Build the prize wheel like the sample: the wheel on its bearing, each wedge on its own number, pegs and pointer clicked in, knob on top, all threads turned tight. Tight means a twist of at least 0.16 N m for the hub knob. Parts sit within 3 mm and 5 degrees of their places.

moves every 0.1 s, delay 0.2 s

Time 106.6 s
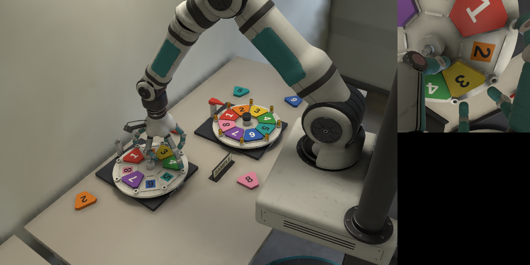C540 R455714488502600502563497577082t500454646i603467634m530541647r470541647l397466634e511574452

R503500503r499502500
R503500503
R503500502
hold
hold
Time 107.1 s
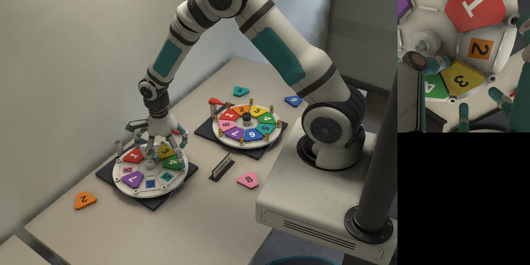C540 R456714489502600502564497577085t500453646i603467634m531542647r469543647l397466634e512574453

hold
R501494501499500501500
R501488501498499502500
R502480500
R502475500499500500500
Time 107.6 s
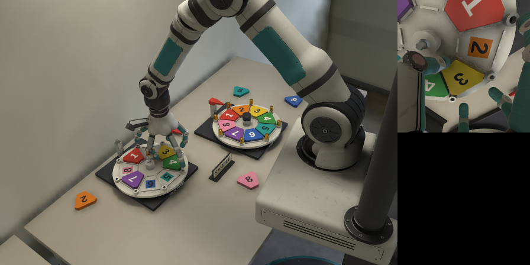C540 R456712489500600501563499577085t500453646i603467634m531542647r469543647l397466634e513572453

R501479500
R500486501
R500492501
hold
hold
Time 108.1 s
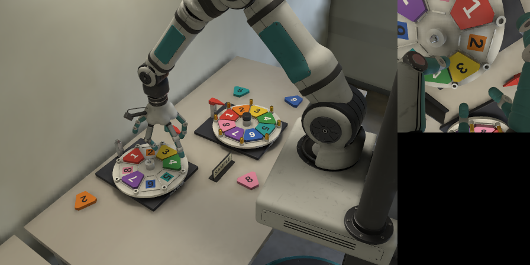C540 R456703489500600500563500578085t500453646i603467634m531542647r469543647l397466634e517568451

hold
Rt500497501i501500499m502502500r499502500l498500499
Rt500491502i503499499m507509502r494509502l497499499
Rt500471504i507498497m514520503r486519503l494498497
Rt500464501i508497496m516522501r484522501
Rt500471498i503499499m515521498r485521498l494498496
Rt500485497i502499499m510513497r490513497
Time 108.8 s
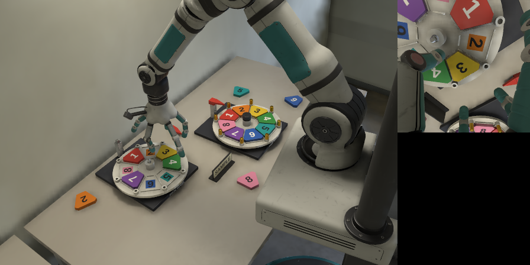C540 R456703489500600500563500577131t500427650i610464631m543560650r457560650l392465632e517568451

Rt500493498i502499499l497499498
Rt500495499
Rt500496499
R502499500t500503500m499500500r501499500
R504494504t500511500m497497500r503496500
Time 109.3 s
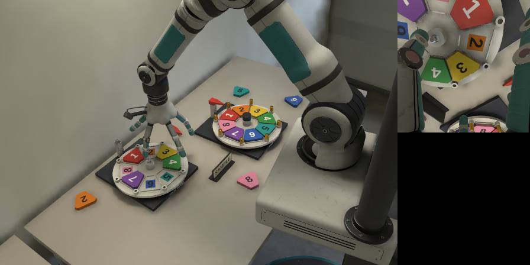C540 R456703489500600500563500577158t500409647i612463630m553572647r447572647l387463629e517568451

R508488510t500512500m495494500r505494500
R517487524t500510499m494492499r506492499
R526488539t500507499m494491499r506492499
R532492548500499500500t500506500m494492500r506492500
R534495551500498500500t500505500m494492500r506492500
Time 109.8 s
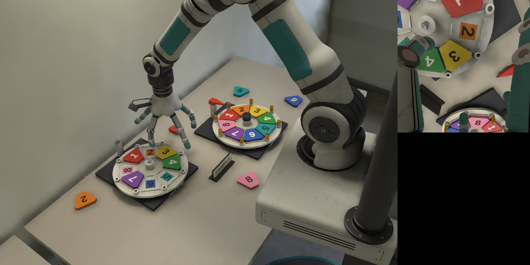C540 R464698499500600500563500577138t500424647i611464631m546563647r455563647l387463629e523566453

R535498552500498500500t500505500m494491500r506491500
R535499552500498500500t500506500m493490500r507491500
R535500552501497500500t500507500m493490500r507491500
R535500551t500507500m493491500r507490500
R535500551501498500500t500507500m493491500r507490500
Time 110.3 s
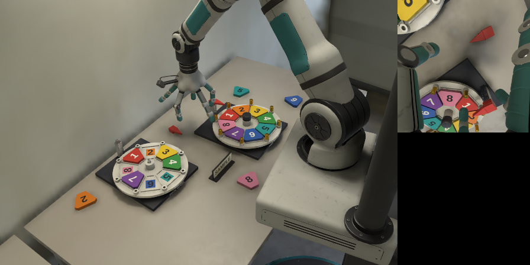C540 R483697527499600499560501580111t500433647i611464631m536550647r464550647l387463629e531568466

R534500551500498500500t500508500m493491500r507490500
R534500551500498499500t500508500m494491500r506491500
R535500551501497499500t500508500m497496500r503496500
R535501551t500509500m498496500r502497500
R534502551501498500500t500510500
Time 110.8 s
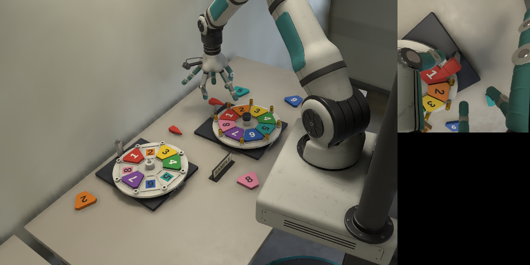C540 R503698555500600499556501583082t500445647i611464631m527538647r473537647l387463629e538576480

R533507550501498500500t500503499i501500499m497496499r503496499l500500501
R533513548501498500500t500515496i499501501m490487496r510487496l502501503
R529523542t500502500i502500498m499500500r500499500l500500501
R523531533501499500500t500507499i502500498m498497499r502497499l501501501
R513529519t500496502i504499496m505506502r495506502l499500499
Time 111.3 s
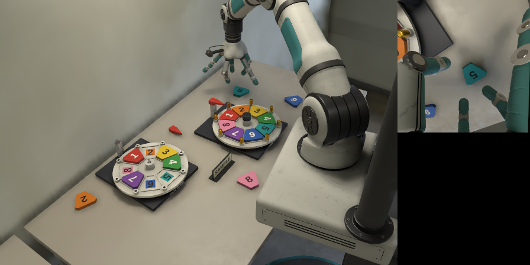C540 R522704582500600499553501585059t500460645i609465633m521529645r479529645l388463630e545593495

R505521507
R501510500i502499498m503504501
R500503499
R500499499
Ri504499496r500501500
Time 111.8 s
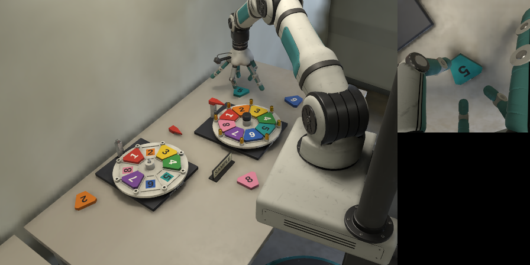C540 R526715588500600500553500585071t500456647i609465633m526535647r474535647l387463629e547603500

hold
hold
R500498498
R499498497
hold
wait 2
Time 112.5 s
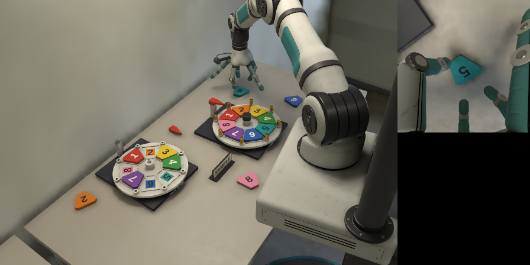C540 R526715587500600500553500585072t500456647i610465632m526535647r474536647l387463629e546602500

R501503499
R501509500
R501518500
R501524500
R501520499500499500500
R501512498
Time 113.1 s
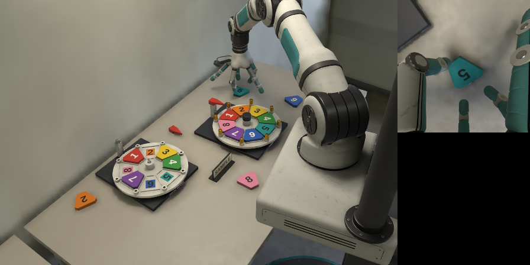C540 R526721587500600500553500585072t500456647i610465632m526535647r474536647l387463629e546607502

R501505499
hold
hold
R500498499
Rt500502500m499499500r501498500
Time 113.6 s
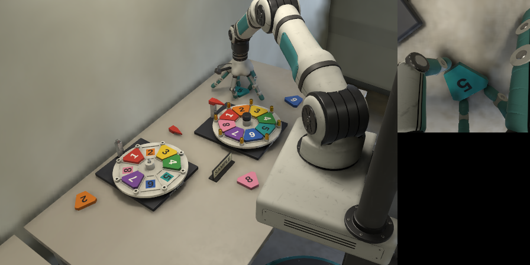C540 R526726588500600500552500585072t500456647i610465632m526535647r474536647l387463629e546610503

R500498499500501500500t500505500m497496500r503496500
hold
Rt500505500m497496500r503496500
Rt500501500m497496500r503496500
Rt500501500m499499500r501499500
Rt500504499i501499499m498498499r501498499l504501503
Ri499500500m499499499l505502505
Rt500505499i498500501m499497499r502497499l506502505
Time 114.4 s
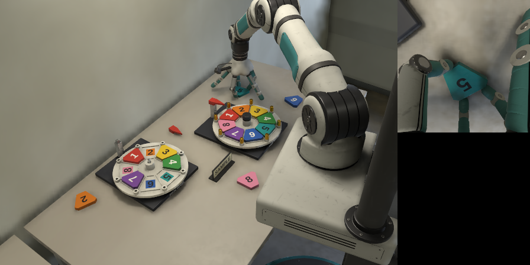C540 R526726588500600500553500585063t500460647i610465632m523532647r477532647l388464630e546610503

R500495499l506502505
R500489498i500500499l504501503
R500478497l504501503
R499466495500499500500
R496452489500496500500
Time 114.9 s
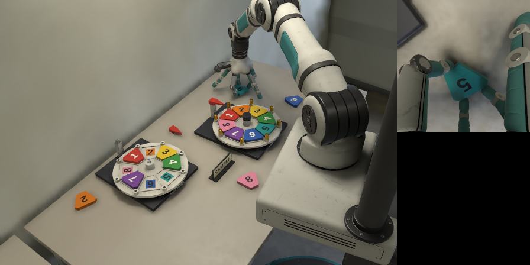C540 R526721587500600500553500585062t500461647i603466638m523532647r478532647l395466636e546607502

R492445481500491500500
R485449468500478500500
R480459458500465500500
R479474454500455500500
R479487454499450500500i504499497r500496499l501500501
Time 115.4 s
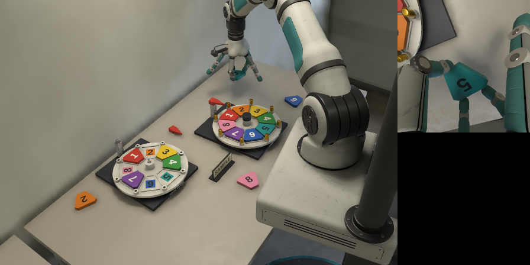C540 R519696574500600501522499598062t500461647i603467638m523532647r478532647l397467637e545583489

R479496454499449499500
R478500455500449500500
R479502455500449500500l499500499
R480503455499448500500
R480504455499448500500
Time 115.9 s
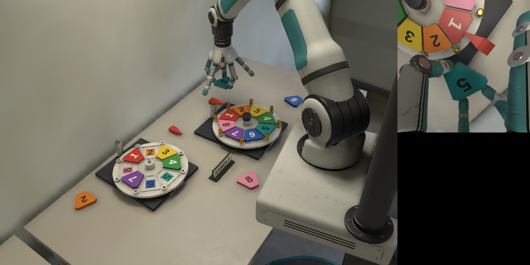C540 R506694550500600501432499573062t500461647i606466636m523532647r477531647l398467638e540571475

R479504455500448500500l501500500
R479503456500448500500
R480503456499448500500
R480504456499448500500
R479504456500448500500
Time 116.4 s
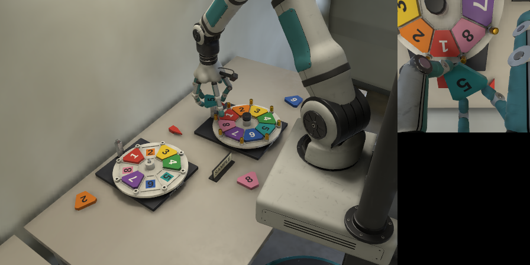C540 R493696526500600500402500482062t500461647i606466636m523532647r477531647l398467638e536565464

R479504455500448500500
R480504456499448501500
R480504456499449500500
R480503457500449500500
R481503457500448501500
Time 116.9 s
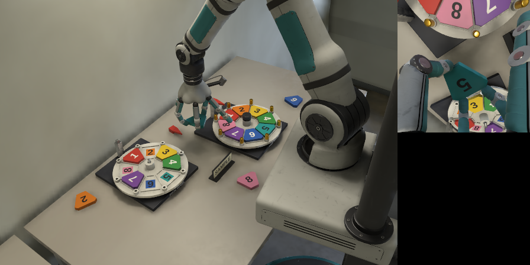C540 R481699502500600500462500407062t500461647i606466636m523532647r477531647l398467638e531562453

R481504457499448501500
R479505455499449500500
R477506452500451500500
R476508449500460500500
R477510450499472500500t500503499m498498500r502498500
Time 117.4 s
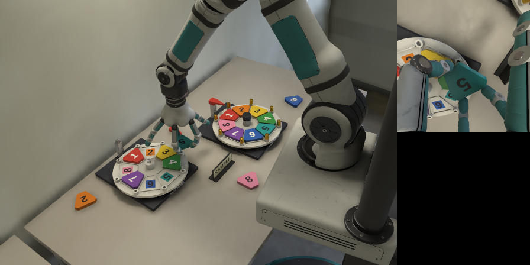C540 R468702477500600501556500417059t500463646i606466636m522530646r477530646l398467638e524561444

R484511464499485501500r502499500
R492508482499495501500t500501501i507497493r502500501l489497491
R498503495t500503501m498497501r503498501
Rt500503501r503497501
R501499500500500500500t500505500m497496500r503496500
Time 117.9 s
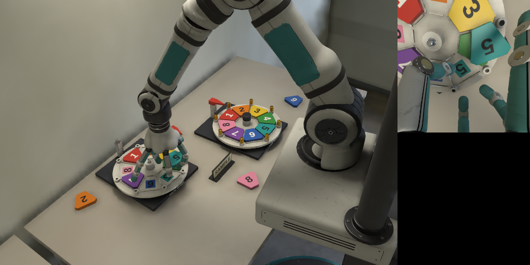C540 R459707461500600500577500436053t500466647i608465634m520528646r480528647l391465632e518564438

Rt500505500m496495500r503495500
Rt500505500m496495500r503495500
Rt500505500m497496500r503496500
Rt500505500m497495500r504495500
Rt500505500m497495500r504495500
